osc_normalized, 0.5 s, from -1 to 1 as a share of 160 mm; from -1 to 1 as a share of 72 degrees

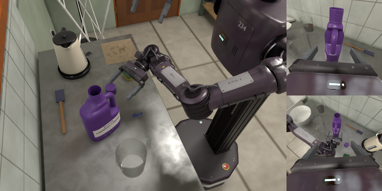R 392 -187 446, 54 42 -73, 64 -77 3, 110. L 545 -78 190, 84 42 -34, 45 -89 0, 110. Camera 638 512 913, -19 -58 -79, -95 31 0

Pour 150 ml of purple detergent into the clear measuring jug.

[0.002, 0.003, 0.000, 0.000, 0.000, 0.000, -1.00, 0.380, 0.196, -0.096, 0.001, 0.001, -0.006, -1.00]
